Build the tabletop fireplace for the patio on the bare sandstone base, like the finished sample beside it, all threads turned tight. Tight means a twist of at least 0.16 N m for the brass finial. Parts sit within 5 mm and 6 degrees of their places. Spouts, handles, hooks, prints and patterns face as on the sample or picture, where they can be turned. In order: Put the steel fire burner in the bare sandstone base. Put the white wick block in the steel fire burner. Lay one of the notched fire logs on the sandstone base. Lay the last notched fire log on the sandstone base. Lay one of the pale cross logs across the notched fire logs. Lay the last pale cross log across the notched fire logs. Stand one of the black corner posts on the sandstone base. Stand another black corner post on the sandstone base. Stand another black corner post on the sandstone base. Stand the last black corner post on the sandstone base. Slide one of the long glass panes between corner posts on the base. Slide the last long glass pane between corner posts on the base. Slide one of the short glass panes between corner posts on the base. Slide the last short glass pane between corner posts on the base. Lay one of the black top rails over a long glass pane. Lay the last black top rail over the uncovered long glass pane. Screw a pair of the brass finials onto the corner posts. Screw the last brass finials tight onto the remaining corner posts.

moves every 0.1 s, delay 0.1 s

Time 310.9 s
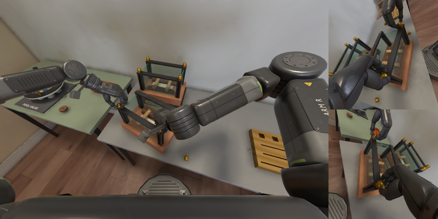C553 R499610311500600500450500587016t510530624i521566626m504557626r487557621l472559609e587544312 L445609343500600499403500477017t522468624i522438626m504435626r488441622l472439609e378543279 E500551

R500498499500483501500t501499499i500503499m500503499r500504500l500504500 L500499500501469501500t499502500i500499500m500497500r500496500l500496500
R500499499500488501500t502494500i500507500m500511499r500510500l499511500 L500498500501467500500t496506500i499494500m500496500r500490500l500490500
R501499499500491500500t504494501i500505501m501514500r500510500l500509500 L500499499500468500500t494507501i499494500r500491500
R501499500500494500500t504495501i500501500m501510500r500509500l500508500 L501499498500469500500i498494499e497499494
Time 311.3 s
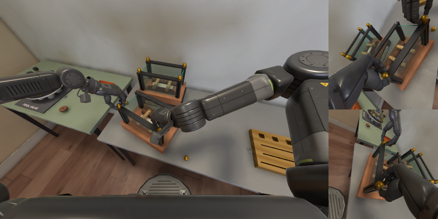C553 R499609311500600500432500573026t512526623i521571625m504564625r487564621l472566609e592543310 L445609344500600500422500438026t520473624i522433626m503431626r488434622l472432609e376538275 E500551

Rt502499501i500497500m500503501l501504500 L502499499500471500500t497502501i499498500
L502498500500480500500
L501498500t499499500
Rm500499500 Li500501500
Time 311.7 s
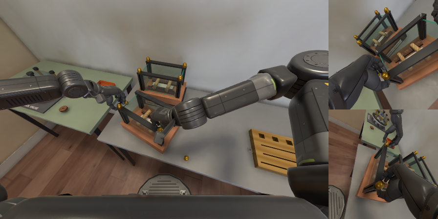C553 R499609311500600500429500570032t514523624i521570625m504571625r487570621l472572609e592542310 L445609344500600500446500416032t516476625i521429625m503430626r488430622l472428609e375539274 E500551

hold
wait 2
R502500498t501503500i500497500m500497500r500498500l500498500 L502499498t500497500i500502500m501503500r500503500l501503500
Rt501506500i500495500m500495500r500495500l500495500 L502500498t500494500i500505500m501506500r500506500l501505500
Ri500495500m500495500 Ll500505500
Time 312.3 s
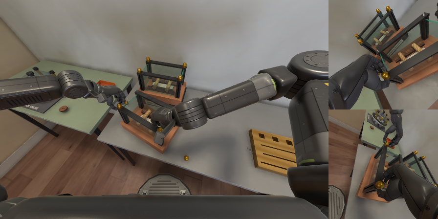C553 R499609311500600500429500570028t515525625i521568626m504568625r487570621l472571609e593542310 L445609344500600500447500415029t515474625i521431625m504431626r488431622l472429609e375539274 E500551

R501500499t500505500i500494500m500495500r500495500l500495500 Lt500494500i500505500m500506500r500506500l500505500
Rt500500499i500500499m500495500r500495500l500495500 Lt500499500i500501500m500501500r500505500l500505500
Rm500495500l500495500 Lt501488496i500506498m500504498l500505500
Rm500494500r500495500l500495500 Lt502477491i500512496m500506496
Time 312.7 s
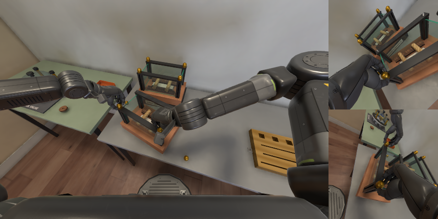C553 R499610311500600500429500570021t515528624i521566625m504561626r487562621l472564609e593543310 L445609344500600500447500415021t515471625i521434626m504435626r488439622l472437609e375539274 E500551

R501499499500502500500m500494500r500495500l500495500 L501499499500502500500t503469487i499516495m500509496
R501499499500510500500i500501500m500499499r500497500l500498500 L501498499500511500500t503471488i499516495
R501499498500518500500t501509498i499497499m500498498 L501498499500520500500t502475490i499515495r500501500
R501498498500523500500t501516496i499493498m500497497e479502509 L501498500501525500500t501482493i500513496m501507497e500501501
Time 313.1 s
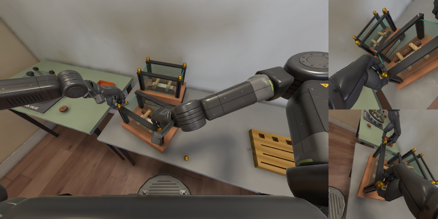C553 R499610311500600500436500577020t515527624i521567625m504558626r487558621l472560609e591543311 L445609344500600499439499421018t517467624i520434625m504436625r488440622l472438609e375539274 E500551

R501498498500524500500t502521494i499490498m500495498 L502498499501527500500t499482494m501507498
R501498499501524500500t504522492i500489497m501494497 L502498499500527500500t497479492i500515495
R501498499501524500500t505524491i500488496 L502498499500528500500t496476490i500516494m501507497
R500498499500524500500t507526490i500486495m501493497e471504507 L502498499501528499500t496475490i499516495m501508497
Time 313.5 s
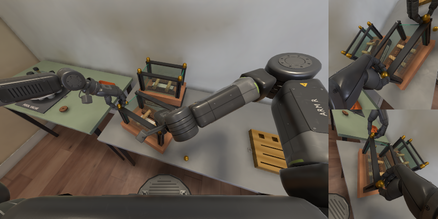C553 R499610310500600500469500595014t512532623i521565625m504557624r487558621l472560609e580546315 L445610344499600499412499453016t521467623i521436625m503436625r488441622l472438609e376542276 E500551

R499498499500523500500t507525490 L502497499501526499500t494474489m501509496
R499498499500514500500t509526490i498484495m500491497r500498500l500498500 L501497500501516500500i499513496m501511496
R499497500501506500500i498483495 L501497501500507500500
Rt511525490
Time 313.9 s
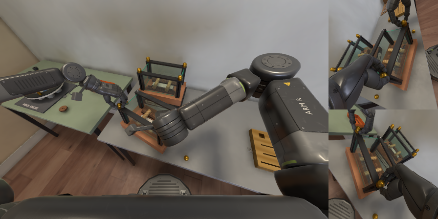C553 R500610310500600500490500599011t510534622i522565625m504556625r487557621l472559609e573547316 L445609343500600500403500476013t520465623i521440624m504435626r488441622l472438609e378544279 E500551

Lt494477490i499510496m501512495
R499498499t513524490i498482494
L501497501501506500500
L500497501501517501500t493477490
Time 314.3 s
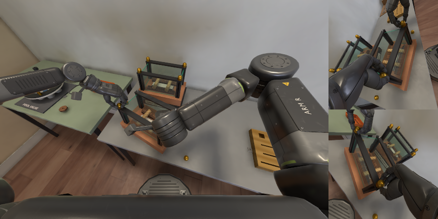C553 R499610310500600500490500600011t510534622i522565625m504555625r487556621l472559609e573547317 L445609343501600499402500479013t520465623i521440624m503435626r488441622l472438609e378545280 E500551

L500497501501526501500e512502518
Rt514525490m501494497 L501497502501529500500
L501497502501530500500t490478490m502513494
L501497501500529500500t493479491i500504499m501516493r500502500l500503500e519501523
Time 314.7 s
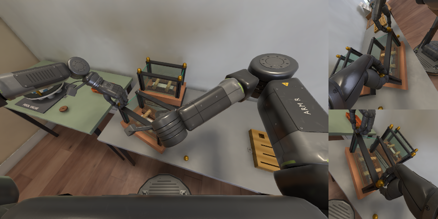C553 R499610310500600501490499600011t511535623i522566626m504555624r487556621l472559609e573547316 L445610343500600500401500512005t518461622i521447621m504435626r488441622l472438609e381546285 E500551

Rt513524490i498480493 L502497500500523501500t501479490i500505499m500512496r501505498
L502498500501512501500
Rt511522490i498476491m500498499 L500499500t503485493i499509497m500505499r500505498l500502500
Rm500501501 Li499511496m500505499r500502499l500502500
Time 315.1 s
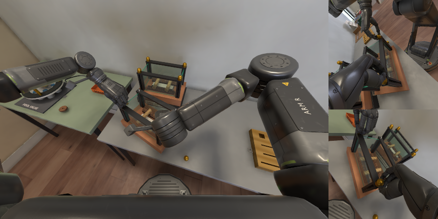C553 R499610310500600501490499600008t514536623i523568626m504551622r487556621l472559609e573547316 L446609343501600500407501538000t515451618i521444624m504444623r488445620l472441609e386546291 E500551

Lt503487494m500505498r500501500l500502500
Lt503487494i499513496m500506498l500502500
Lt503486493i499513495l500502500
Rt506513495i497486496 L499499500t503489495i499511496m500505499r500499500l500500501
Rt501501500i500499500 L499496498t502503500i499502498m500497500r499493501l500493501
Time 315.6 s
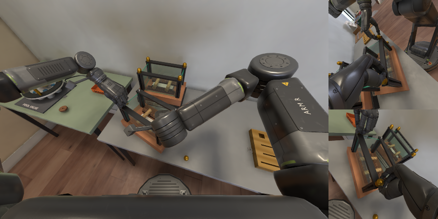C553 R499610310500600501490499599009t515536623i524568626m504552623r487556621l472559609e573547316 L446609343501600500408501538000t515449619i521444624m504444624r488446620l472444609e387546291 E500551

Rt500499500i500501500m500501500r500501500l500501500 L499491497t500520505i500490501m500490501r499486501l500490500
R501497499t500499500i501501500m500502500r500502500l500502500 L499487497t500527505i500486501m500487501r500489501l500489500
R500497499t501499500i500502500m500503500r500503500l500503500 L500485498500497501500m500487501r500489500l501492500
R498498500t501498500i500503500m500503500r500504500l500504500 L500486501500492501500r500494500l501492500
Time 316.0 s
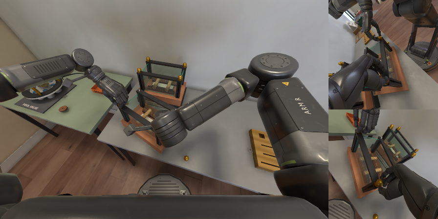C553 R499609310500600500490500600013t514533623i524570626m504553623r487558621l472560609e573547316 L445605343500600500407500537021t515470624i521434625m504434625r488434621l472434610e386545290 E500551

R496499501500498500500t501491500i499507499m500513501r500510500l500509500 L500489504500482500500i500497500m500497500
R495499501500494500500t501489500i498505499r500510500l500509500 L500493507500470500500e488492484
R495499500500485501500t501489501i498501500m500514502r500510500l500510500 L501497509500461500500
R499499499500471500500t500495501i498497500m500509501e531492494 L501498509500457500500
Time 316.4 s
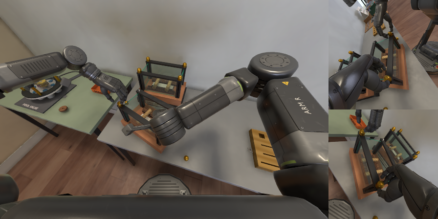C553 R497609311500600500480500598033t515523624i522576625m504566624r487569621l472570609e574546316 L445602346500600500400500499034t515477624i521429625m504429625r487429621l473427610e382542284 E500551

R502499499500460500500t500500501i499495500m500505501 L502498507500457500500
R503498499500455500500 L502498504500458500500
R502500499500456501500e538491485 L501500500500460500500
R501499500500459501500 L500499498500462500500
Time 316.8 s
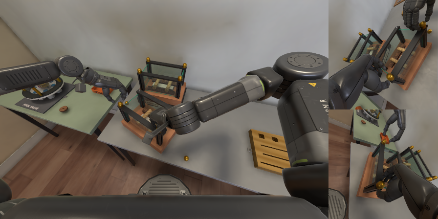C553 R497610311501600500434501575034t515522625i521571625m504571625r487572621l472574609e586544313 L445602348499600500414499449034t515478624i521429625m504429625r487429621l473427610e378540279 E500551

R500499499499461500500 L500499498500464500500
R500498499499464500500e508476492 L500499499500467500500e498496497
R501499499500468501500 L501501499500470500500e499507501
R501499500500470501500 L501502499501471500500e499515504
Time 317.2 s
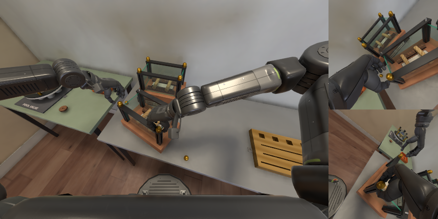C553 R497609311501600499405501531034t515522625i521571625m504571625r487572621l472574609e594537308 L445602348500600499448499414034t515478624i521429625m504429625r487429621l473427610e376536275 E500551

R501499500500470501500e499498500 L501502499501471500500
R500498500501471501500e503522503 L500502500500472500500
R501500499500470500500e505542505 L501504499500472500500
R502498499500465500500 L502504499500468500500
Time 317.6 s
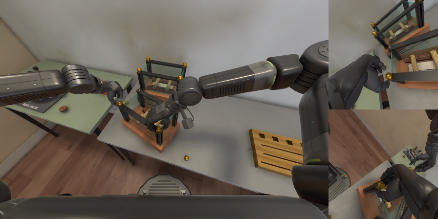C553 R496608311500600500401500485034t515523625i521571625m504571625r487572621l472574609e595541309 L445603348500600500492500400034t515478624i521429625m504429625r487429621l473427610e378540279 E500551

R502499498500459500500e485541509 L502507498500462500500
R500499498500454500500 L501507499500468500500
R500500499500454500500e468519512 L501508499500484500500
R500500499500463501500 L500509499
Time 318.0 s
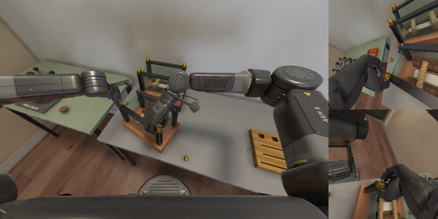C553 R496609311501600499428500431034t515523625i521571625m504571625r487572621l472574609e585554313 L445607348500600500531500405034t515478624i521429625m504429625r487429621l473427610e384540287 E500551

R500499498500476501500 L500506498
R501500498500489500500 L501502498
hold
L502499499
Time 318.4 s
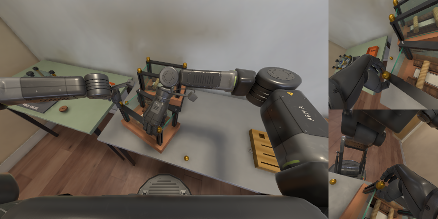C553 R496609311500600499445499416034t515523625i521571625m504571625r487572621l472574609e581555314 L445609347500600500531500405034t515478624i521429625m504429625r487429621l473427610e385541288 E500551

hold
hold
Rt500504500i500497500m500496500r500497500l500497500 Lt500496500i500503500m500503500r500503500l500502500
Rt500506500i500495500m500495500r500495500l500495500 Lt500495500i500504500m500505500r500505500l500504500
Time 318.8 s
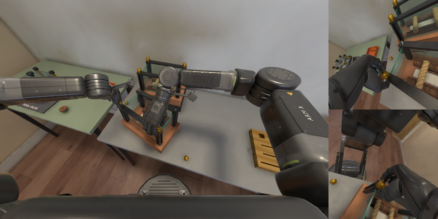C553 R496609311500600499445499417032t515523625i521570625m504571625r487571621l472573609e581556314 L445609347500600500531500405033t515477624i521429625m504430625r487429621l473427610e384541288 E500551

Rt500506500i500495500m500495500 L501499499t500495500i500504500
Rt500505500i500495500m500495500r500495500l500495500 Lt500495500i500504500m500505500r500505500l500504500
Rt500500499i500495500m500495500r500495500l500495500 Lt500496500i500504500m500505500r500505500l500505500
Ri500499500m500495500r500495500l500495500 Lt500501500i500504500m500505500l500505500
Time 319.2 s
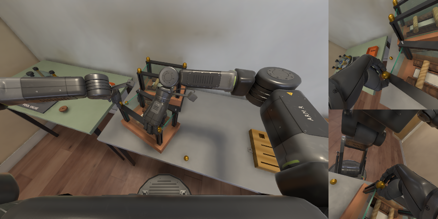C553 R496609311500600499445499417022t515528625i521565626m504564626r487565621l472567609e581556314 L445609347500600500531500405022t515472625i521434625m504436625r487436621l473433610e384541288 E500551

Rm500495500r500495500l500494500 Li499500500m500505500r500505500l500506500
Rm500494499r500495500l500494500 Li500499500m500505500r500505500l500506500
Rt500505499i500495499m500499499r500495500 Li500499500m500503500l500506500
Rt501515496i499490497m500497498 Lt501489498i500506499m500502499r500503500l500502500
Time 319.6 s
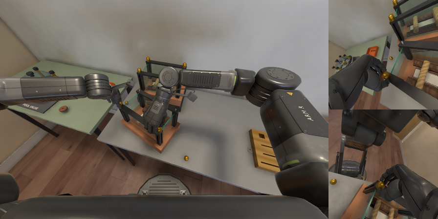C553 R496609311500600499445499417021t515526624i521564626m504560626r487559622l472560609e581556314 L445609347500600500531500405022t515474624i521434626m504440626r487441621l473440610e384541288 E500551

Rt502523493i499487496m500496497 Lt502483496i499510498m501503498l500501499
Rt502518495i499490497 Lt501487497i500508498m501502498
Ri500489497m500495498 Lt502486496i500509497m500504498
Lt502484495i499511497
Lt502483495m500505498
Rt501517495 Lt502482494i499512496r500501500l500501500
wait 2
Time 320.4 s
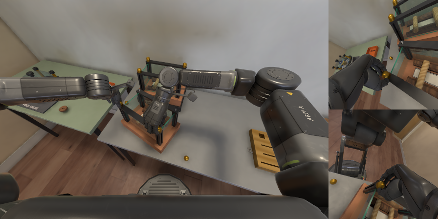C553 R496609311500600499445500417018t515529624i522563626m504561625r487557621l472559609e581556314 L445610347500600500531500405017t515470624i521435625m504441625r487443621l473442609e384541288 E500551

R501499498501501500500 L501498499500501501500
R501499499501508500500 L501498499500508501500
R501499499500515500500e511494497 L501498500501516500500
R501499499500519500500 L501498500501519500500
R501499499500518500500 L501497500500518500500t501481494i499513496
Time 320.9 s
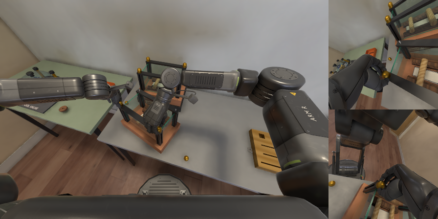C553 R496609311500600500436500423018t514529624i522563625m504560625r487557621l472559609e583555314 L445610347500600500521500402016t516470624i521435625m504442624r487444621l473442609e382542285 E500551

R501499499500511501500t505519494i498488496 L502497500500511500500t500479493i499515496
Rt507522493i498487496m500494498 Lt499476491i499517495m501504499
Rt508525491i498486495m501493497 Lt499475491
Li500519494m500505499r500501500l500501500
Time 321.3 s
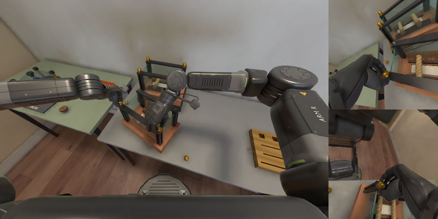C553 R497609311500600500424500435017t511529623i521562625m504560625r487557621l472559609e587553312 L444610348499600500504500400015t518469624i520435626m504443625r487444621l473442609e380542282 E500551

Rt509525491 Lt498475490
R500498498500505500500m500493497 L502498499500506499500
R500498498500513500500 L502498499500514500500
R500499499500518500500 L503498499500520500500
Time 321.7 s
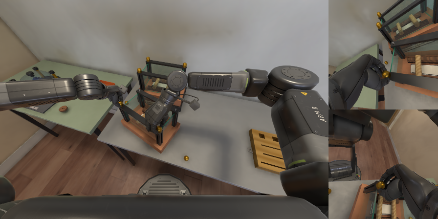C553 R497609311500600500421500438017t511529623i521562625m504561625r487557621l472559609e588553312 L444610348500600500499500400014t518469624i521435626m503444625r487445621l472443609e380542282 E500551

R501499499500519500500 L503497499500522500500e494497490
R501498499500515500500t511525491m500494498 L503497499500518499500t495475490m501502498
hold
Rt514525491 Lm501500499
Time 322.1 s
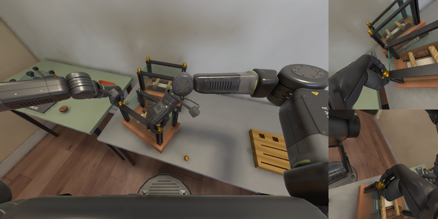C553 R497609311501600499410500457016t509530623i521562625m504559625r487557621l472559609e593551310 L444610348500600501474501403013t519468624i521435626m504445624r487445621l472443609e377542277 E500551

hold
Rt515525491i499485495m501496498
R501499498500502501500 L504497498500502500500t493475490m500501500
R501499498500507500500 L504497498500504500500
R502499497500512500500e503491498 L504497499500507500500
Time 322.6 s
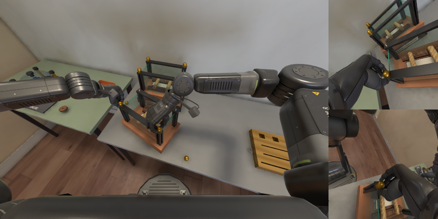C553 R497609311500600500409500458016t512530623i522563626m504558624r487557621l472559609e593551310 L445610348500600501473500404014t518469624i521435626m504444624r487445621l472443609e377542277 E500551

R502499496500514500500t513524491i498483493m500498499 L504497499499508500500
R502499496500514500500 L504497499500507500500
L504497499500505500500
R502498496500503500500 Lt492474490i500519493
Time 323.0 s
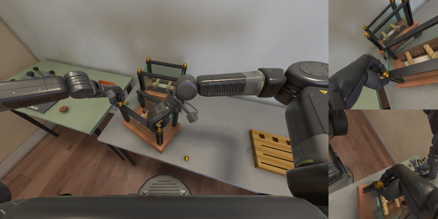C553 R497610311500600500403500477014t512531623i521563625m504557624r487557621l472559609e596548309 L445610347500600500465500406015t518469624i521435626m504444624r487445621l472443609e377542276 E500551

Rt515524491m500499500
hold
Rt515523491i499483494m500498499 Lt507480493i499518494m500505498r500502500l500502500
Rt512520492i499481493 Lt512489496i499511497r500503500
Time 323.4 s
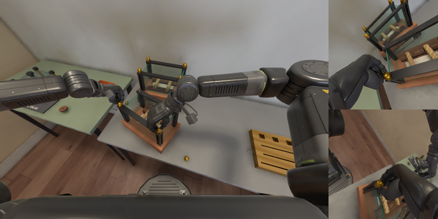C553 R497610311500600500403500477012t514533623i521565626m504556624r487557621l472559609e596548308 L445609348500600501463501407000t504453618i521444623m504444625r487445621l472443609e377542276 E500551

Rt510516494i499484495 Li499509497
Rt504506498i500494498m500501500 Lt510500501i500502499m501502499r500495501l499495502
R502498497t499500500i500501500m500502501 Lt506520506i500486502m500490500r500483501l498486502
Rt499499500m500503501r500502500l500502500 Lt506535507i500476502m500477501r500474500l500477501
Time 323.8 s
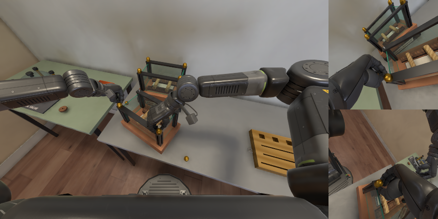C553 R497610311500600500403500477012t515533623i521565626m504555623r487557621l472559609e596547308 L445609348500600501463501407000t508450618i521446623m503443625r487446622l472444609e377542276 E500551

R501499498t500499500i500502500m500503501r500503500l500503500 L503501495t506538506i500475502m500480500l500480500
Rt500498500i500503500m500503501r500504500l500504500 Lt507540504m501485500r500487499
R501499498t500495500i500505500m500507500r500506500l500506500 L501501495t509531500r500494500l501493499
R501497499t500489501i500509500m500514501r500513500l500511500 L500499497t508522499l501496499
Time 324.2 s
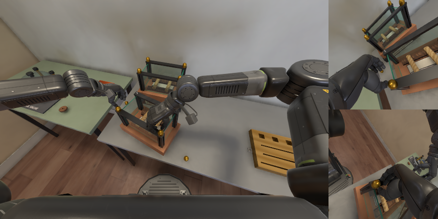C553 R496609311500600500403500478017t514531623i521567626m504558624r487559621l472562609e595547309 L445609348500600501462501407045t512481624i521421626m504421626r487421622l471420611e376542276 E500551

R501495500t501485501i500513500m500519501r500517500l498519500 L501497498t507513499r500499500
R501492500t501486501m500516501l500516500 L501492499t505506500
R502489499i500505499r500511500l501511499 L502488498t505500500
R502483499m500504500 L502483498t503496501
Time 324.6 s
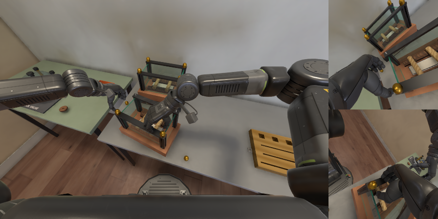C553 R496607311500600500403500478049t515515624i521581626m504578625r487577622l471581610e596546309 L445607348500600500463500407068t519502623i521419626m504419626r487419622l472417610e376541276 E500551

R502479498 L501479499t499492501
R507477495e507485495 L495479507t495489501
R516478490 L488482517t495490501
R528487483 L484494529500499500500
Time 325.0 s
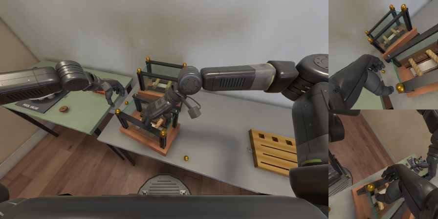C553 R498599310500600500403500478053t515512624i521580625m504581625r487582622l473584609e599541307 L443600350500600500463500407059t517493624i521419626m504419626r487419622l472417610e376539276 E500551

R537499476 L484507537500498500500e510499516
R541513473 L487522539e513502521
R538523474 L490530536500499500500
R532532477 L491536533501498500500
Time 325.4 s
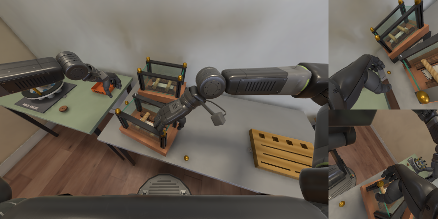C553 R511599302500600500403500478053t515512624i521581625m504581625r487582622l473584609e610542299 L438602363500600499464499407054t515488625i521419626m504419626r487419622l472417610e380539281 E500551

R526540482 L492539531
R520544487e513520486 L493540530
R517547489e509521489 L494541529500499500500
R515549492e507522491 L494541529500498500500
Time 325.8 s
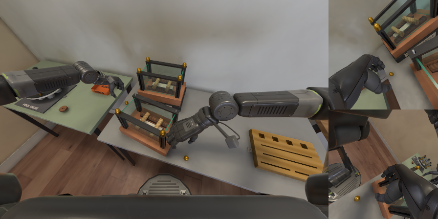C553 R522618294500600500403500478053t515512624i521581625m504581625r487582622l473584609e620553289 L434621378500600500466500406054t515488625i521419626m504419626r487419622l472417610e388548294 E500551

R515550494e505523492 L495542528
R515547496 L497541525501498500500
R515545498500499500500 L498541522
R514537501 L499535515501498501500
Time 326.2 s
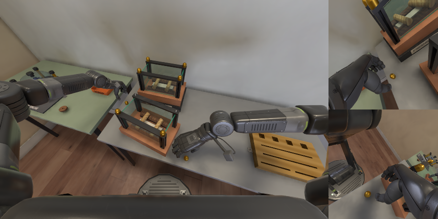C553 R528636292500600499403500478053t515512624i521581625m504581625r487582622l473584609e622560287 L432636388500600499468499405054t515488625i521419626m504419626r487419622l472417610e396557300 E500551

R512528503 L501528507501498501500
R507516502 L501516502
L500505500501499500500
hold
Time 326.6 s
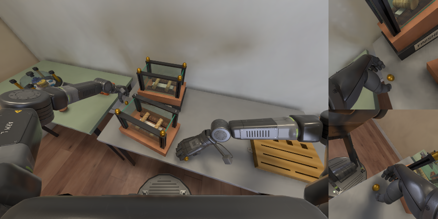C553 R532648293500600499403499477053t515512624i521581625m504581625r487582622l473584609e622565285 L432648393500600499470499405054t515488625i521419626m504419626r487419622l472417610e403566303 E500551

hold
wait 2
R500499500
R499499500
hold
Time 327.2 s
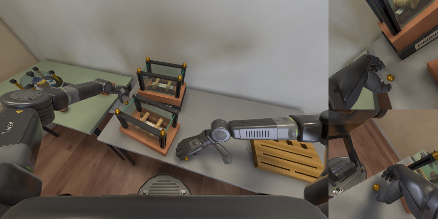C553 R532648293500600499403500477053t515512624i521581625m504581625r487582622l473584609e622565285 L432648393500600500471500404054t515488625i521419626m504419626r487419622l472417610e403566303 E500551

hold
hold
R500506499t500506500i500495500m500495500r500495500l500493500 L500506499t500497500i500505500m500505500r500505500l500504500
R500513499 L500513499
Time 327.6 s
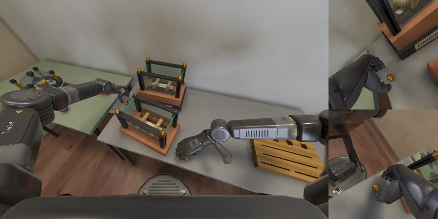C553 R532648293500600499403500477053t515513624i521580625m504581625r487582622l473584609e622565285 L432648393500600500471500404054t515488625i521419626m504419626r487419622l472417610e403566303 E500551

R501518499t500506500r500495500l500494500 L500518499i500505500m500505500r500505500
R500518499t500504500i500496500m500496500r500495500l500494500e495507504 L500518499t500496500i500506500m500505500r500505500l500504500
R500516499t500504500i500496500m500496500r500495500l500494500 L501517499t500496500i500506500m500505500r500505500
R500512499t500504500i500496500m500496500r500495500l500494500 L500512499t500495500i500506500m499505500r500505500l500504500
